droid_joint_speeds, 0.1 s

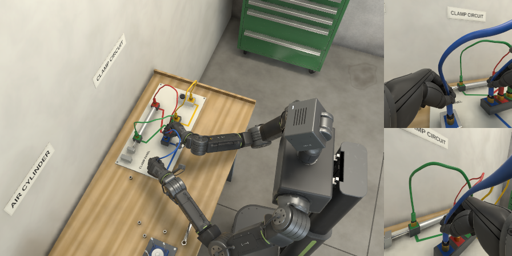R joints 19 10 -29 98 -43 -73 105, 613 -180 100, 75 4 -66, 35 -87 35, 0, tips 12 31 105, 20 39 105, 6 44 106, -8 34 48, -18 34 43. L joints 35 16 -44 85 34 -29 46, 612 -41 100, 20 -72 -66, -94 6 -35, 0, tips 12 -33 105, 19 -37 103, 6 -43 106, -8 -33 49, -18 -34 44. Torso joints 799. Base. Camera 276 658 1600, 13 -51 -85, -97 -23 -1

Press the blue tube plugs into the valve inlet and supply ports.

[-0.02, 0.02, 0.01, -0.02, 0.00, 0.04, 0.03, 1.00, 0.000, 0.020, -0.020, 0.000, -0.010, -0.010, 0.000, -0.010, -0.010, -0.010, 0.007, -0.006, 0.000, 0.000, 0.000, 0.02, -0.04, -0.02, -0.08, 0.00, 0.04, -0.02, 1.00, 0.010, -0.021, -0.020, -0.013, 0.014, -0.008, 0.000, 0.000, 0.000, 0.000, 0.000, 0.000, 0.000, 0.000, 0.000, 0.000, 0.000, 0.000, 0.00]
